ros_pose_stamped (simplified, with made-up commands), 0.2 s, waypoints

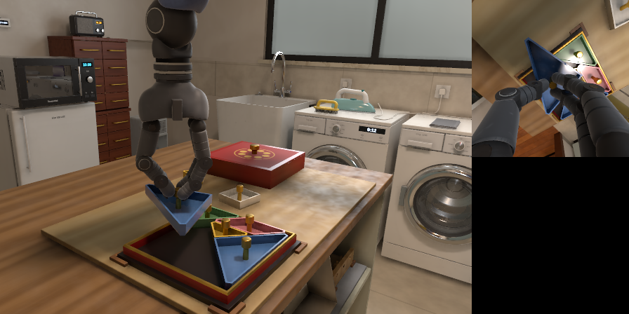R 772 116 128, -1 -1 -100, -71 -71 1, 2, tips 0 -13 177, 15 12 178, -15 10 179. Camera 398 580 352, 47 -84 -28, -87 -49 3
pose: {position: {x: 0.7718, y: 0.1158, z: 0.1275}, orientation: {x: 0.924, y: -0.382, z: -0.001, w: 0.005}}
gripper: {position: 0.0017}
thumb: {thumb_x: 0.0000, thumb_y: -0.0133, thumb_z: 0.1768}
index: {index_x: 0.0152, index_y: 0.0117, index_z: 0.1781}
middle: {middle_x: -0.0152, middle_y: 0.0102, middle_z: 0.1787}

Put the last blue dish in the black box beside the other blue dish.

pose: {position: {x: 0.7389, y: 0.1463, z: 0.1235}, orientation: {x: 0.955, y: -0.296, z: -0.004, w: 0.008}}
gripper: {position: 0.0000}
thumb: {thumb_x: 0.0000, thumb_y: -0.0093, thumb_z: 0.1753}
index: {index_x: 0.0152, index_y: 0.0088, index_z: 0.1771}
middle: {middle_x: -0.0152, middle_y: 0.0071, middle_z: 0.1773}
